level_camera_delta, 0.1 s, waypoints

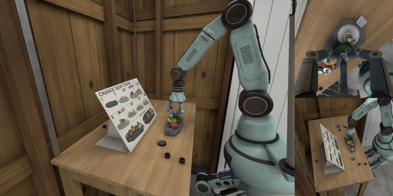R 174 347 782, 0 100 -1, 98 0 -19, 20, tips 0 -18 133, 16 8 132, -16 8 131. Base. Camera 404, -1 29 96, 100 2 0

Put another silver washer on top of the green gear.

R500506500501501500486t500507495i489494492m510495493 B500500500
